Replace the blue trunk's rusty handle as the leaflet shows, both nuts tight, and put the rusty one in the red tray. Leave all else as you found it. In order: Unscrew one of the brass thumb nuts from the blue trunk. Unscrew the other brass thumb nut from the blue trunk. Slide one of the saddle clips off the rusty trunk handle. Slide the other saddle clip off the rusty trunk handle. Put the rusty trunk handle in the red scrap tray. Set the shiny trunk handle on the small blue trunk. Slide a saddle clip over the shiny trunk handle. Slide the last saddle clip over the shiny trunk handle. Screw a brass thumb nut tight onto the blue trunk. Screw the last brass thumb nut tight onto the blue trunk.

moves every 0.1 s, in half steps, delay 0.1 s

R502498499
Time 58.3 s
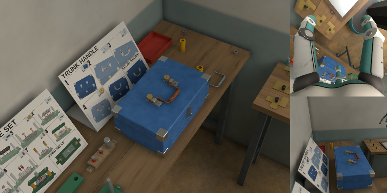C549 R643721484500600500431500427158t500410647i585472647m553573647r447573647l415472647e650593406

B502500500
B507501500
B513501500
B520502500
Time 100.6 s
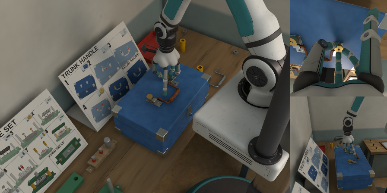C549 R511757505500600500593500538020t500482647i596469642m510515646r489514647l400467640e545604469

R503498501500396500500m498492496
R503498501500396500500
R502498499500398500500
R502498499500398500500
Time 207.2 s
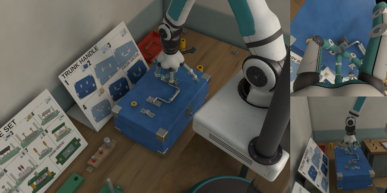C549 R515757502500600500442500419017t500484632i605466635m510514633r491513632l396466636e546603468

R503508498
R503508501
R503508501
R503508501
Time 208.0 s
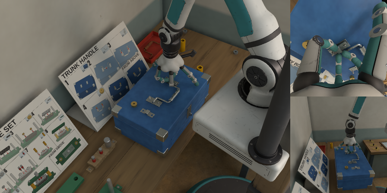C549 R515761502500600500442500419017t500484632i605466635m510514633r491513632l396466636e544606471

hold
hold
Rt500502498i502499498l498499498
Rt500501500i501500499m500499500r500499500l499500499
Rt500499500i500500501m500501500r500501500l500500501
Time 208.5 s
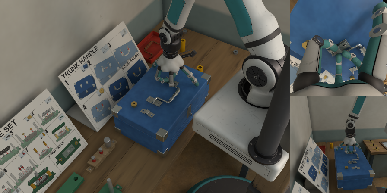C549 R515761502500600500442500419017t500484632i605466635m510513632r491513632l395466635e544606471

Ri499500501r499501500l501500501
Rt500499500m501501500
Rt500498500m501502500r499502500
Rt500496500m503503500r498503500
Rt500496500i503499498r498504500l497499498
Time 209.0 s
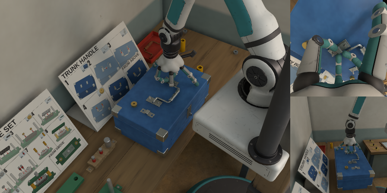C549 R515761502500600500442500419020t500482632i605466636m511515632r490514632l396466636e544606471

Ri505498496r498503500l494498496
Ri506498495l493498495
Ri505499496m500501500l495499496
Ri504499497m500501500l497499497
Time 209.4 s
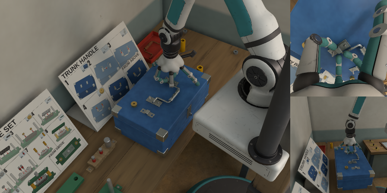C549 R515761502500600500442500419027t500479632i609464632m513517632r488518632l390464631e544606471

hold
Rl498499498
Rl497499497
R503496498
R503486498l499500498
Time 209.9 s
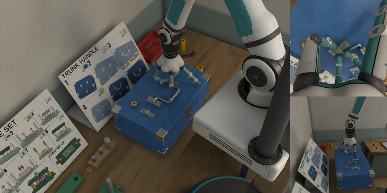C549 R515761502500600500442500419027t500478632i613463629m513518632r488518632l388464630e544606471

R503476501
R502470499l498499498
R498472494l498499498
R486478476
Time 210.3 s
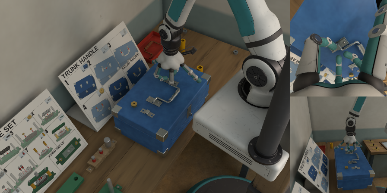C549 R515756501500600500442500419027t500478632i613463629m513518632r488518632l389464631e547603467

R474488455l498499498
R459494434
R451498419
R448498414l499500499
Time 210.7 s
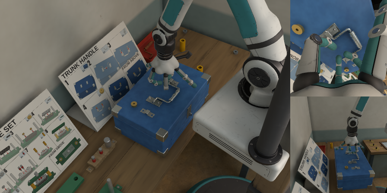C549 R506754488501600500442500419027t500478632i613463629m513518632r488518632l388463630e543601460

R449498416498498501500
R451498419
R456498426l498500498
R463498436
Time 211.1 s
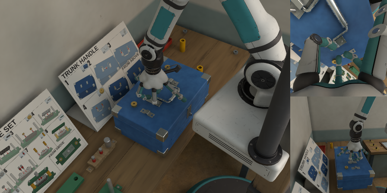C549 R495754470501600500442500418027t500478632i613463629m513518632r488518632l389464631e537601451

R469500448l497499497
R481502465
R490506478
R496504491
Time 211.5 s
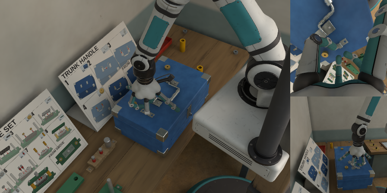C549 R490755462501600500442500418027t500478632i613463629m513518632r488518632l388464630e534602446

R501500497
hold
hold
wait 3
R503510501501500502500
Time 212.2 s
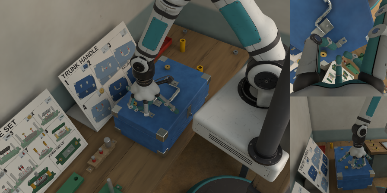C549 R490755461500600499442500418027t500478632i613463629m513518632r488518632l388464630e534602446

R503522501
R506526501
R504522502
R503518501
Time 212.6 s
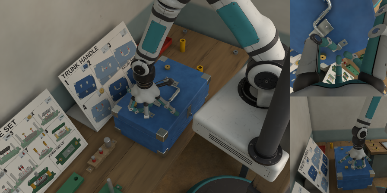C549 R490760461500600500442500418027t500478632i613463629m513518632r488518632l388464630e530605448

R503514501
R503508501
hold
hold
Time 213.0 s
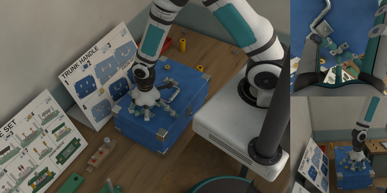C549 R490763461500600500442500418027t500478632i613463629m513518632r488518632l388464630e528607448

hold
Rt500503500m498497500r501497500l499500499
Rt500505500m497496500r502496500
hold
Rt500504500m497496500r503496500
Rt500504500m497496500r503496500
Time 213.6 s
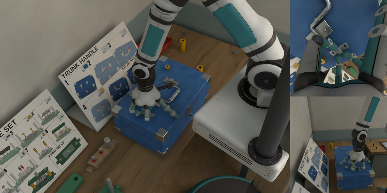C549 R490763461500600500442500418019t500483632i613463629m510515633r489514632l389464631e528607448

Rt500499500m500499500r500501500
Rt500501499m499498498r501499499l499499499
Rt500503497i496501503m498497496r502498497l502500501
Ri494502505m498498497r502498498l504501503
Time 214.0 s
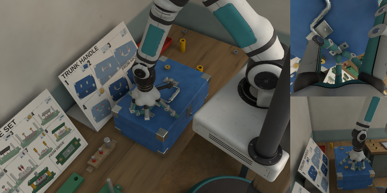C549 R490763461500600500442500418018t500483632i612464630m510514633r490514632l390464631e528606448

Ri494502505m498498498l505502504
Ri494502505l506502505
Ri494502505l506502505
Ri494502505r501498499l506502504
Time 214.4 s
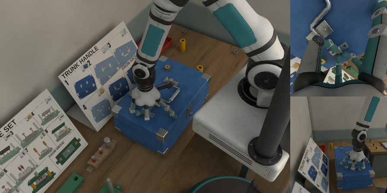C549 R490763461500600500442500418017t500484632i604466636m510514632r490513632l396466637e528606448

Ri501500499l499500499
Ri501500499l499500499
Rl499500499
Ri501499499l499499499
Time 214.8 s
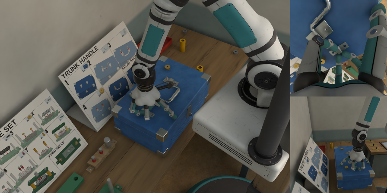C549 R490763461500600500442500418017t500484632i604466636m510514632r490513632l397466637e528606448

Ri501499499
hold
Ri501500499l499500499
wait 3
R503488501
R503476501
R504468502
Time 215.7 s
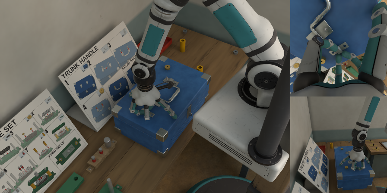C549 R490761461500600500442500418017t500484632i605466636m510514632r490513632l396466636e530605448

R506466505
R517472527
R527480549
R529488556
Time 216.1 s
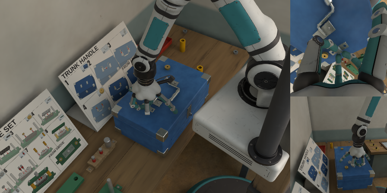C549 R492755466500600500442500418017t500484632i605466636m510514632r490513632l396466636e536601449

R527496549502498499500
R522504536
R515508521
R507504510
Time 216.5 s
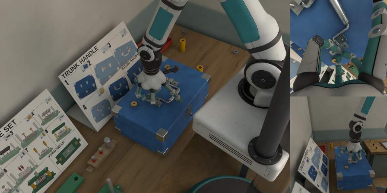C549 R497755475500600500443500418017t500484632i605466636m510514632r490513632l396466636e537602454

hold
hold
hold
hold
hold
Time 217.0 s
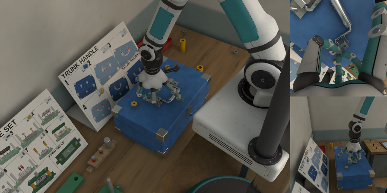C549 R497756476500600500443500418017t500484632i605466636m510514632r490513632l396466636e537602454

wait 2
R503500498
R503502498
R504506499
R503508501
R503508501
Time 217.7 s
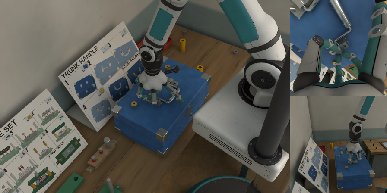C549 R497757476500600500443500418017t500484632i605466636m510514632r490513632l396466636e536603454

R503508501
R503508501
R503508501
R503508501
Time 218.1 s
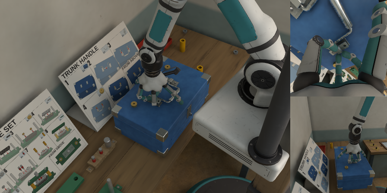C549 R497759476500600500443500418017t500484632i605466636m510514632r490513632l396466636e535604455

R503508501
R504508499
R503508498
hold
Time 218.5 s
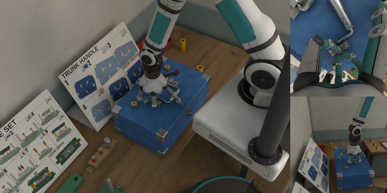C549 R497761475500600500443500418017t500484632i605466636m509514632r490513632l396466636e533605456

R503498501
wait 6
Rt500502499i501500499m499499499r501499499l499500499
Rt500501500i501500500m500499500r500499500l499500500
Rt500499500i500500501m500501500r500501500l500500501
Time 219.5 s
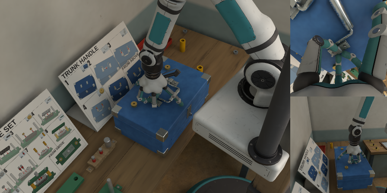C549 R497761476500600500443500418017t500484632i605466635m510514632r490513632l396466636e533605456

Ri499500501m501501500r499501500l501500500
Rt500498500i499500500m501502500r499502500
Rt500496500i501500499m503503500r498503500l498499498
Rt500496500i506498495m503503500r498503500l494498495
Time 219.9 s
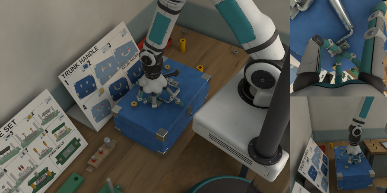C549 R497761476500600500443500418020t500482632i603467638m510515632r489514632l397466636e533605456

Rt500496500i508497493l493498495
Ri509497492r499502501
Rl497499497
Rl497499498
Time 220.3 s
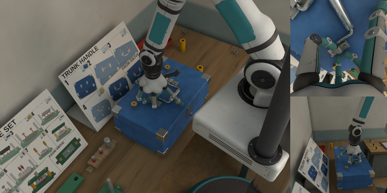C549 R497761476500600500443500418027t500478632i608465634m513517632r487517632l390464631e533605456

hold
hold
R503486501i504499496
R503472501
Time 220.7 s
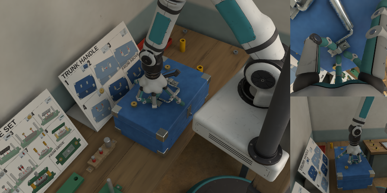C549 R497761476500600500443500418028t500478632i610464632m513517632r487517633l387463629e534605456

R503464501
R504464499i502499498
R503470501
R502478499
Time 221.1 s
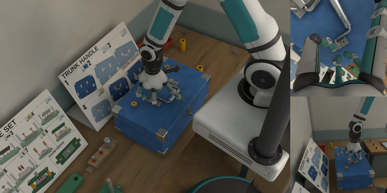C549 R497754476500600501443500418028t500478632i610464632m513517632r487517633l387463629e539601453

R502488499i504499496
R503494501
hold
hold
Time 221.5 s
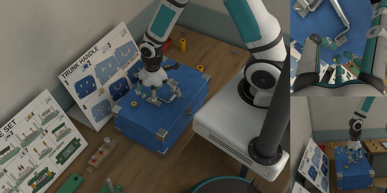C549 R497752476500600500443500418028t500478632i610464632m513517632r487517633l387463629e540600452

Rt500500501m500501501
Rt500492507m505507507r495507506
Rt500471516m517524516r483524515
Rt500450516m530541516r470542516
Rt500447508m532543509r468544509
Rt500458499m526535500r474535500
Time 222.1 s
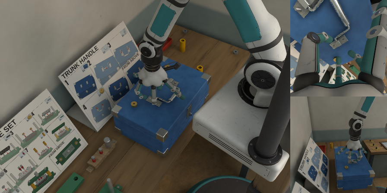C549 R497752476500600500443500418097t500442650i610464632m533545650r467546650l387463629e540600452

Rr485520496
hold
Rm502503498
hold
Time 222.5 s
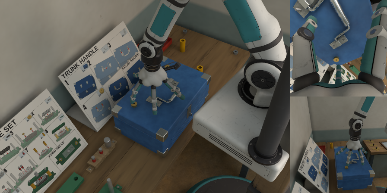C549 R497752476500600500443500418158t500411647i610464632m552572647r447572647l387463629e540600452

R499498498500496500500t500509500i503499497m499499499r502498500
R492498498500488500500t500513500m497496500r504495500
R485500496500480500500t500512500m495493500r506492500
R482500495498474501500t500508500m494492500r506492500
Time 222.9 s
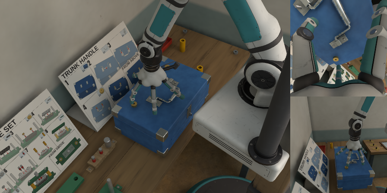C549 R495752475500600500448501415151t500420647i610464632m551569647r450569647l387463629e539600452

R482498495498470501500t500506500m493491500r506492500
R482496498501466502500m493491500r506491500
R483498497501464502500t500504500m493491500r506491500
R482498495500462500500t500504500m493491500r506491500
